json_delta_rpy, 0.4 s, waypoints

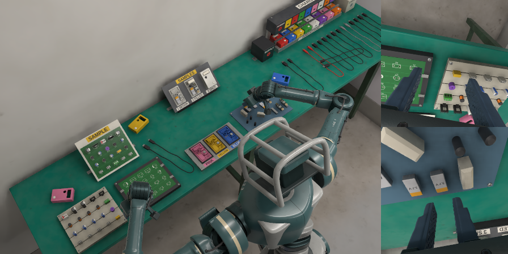R 521 -337 53, 50 3 -87, -6 100 0, 23. L 344 392 133, 22 13 -97, -1 99 14, 60. Base. Camera -282 543 1474, 49 -33 -81, -60 -80 -3

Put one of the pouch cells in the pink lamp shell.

{"right": {"position": {"x": -0.6, "y": -0.5, "z": -25.7}, "rotation": {"roll": 0.5, "pitch": 0.3, "yaw": 0.0}}, "left": {"position": {"x": -0.2, "y": 0.3, "z": -0.3}}, "base": {"forward": 0.1, "left": -0.1, "turn_left": 0.0}}
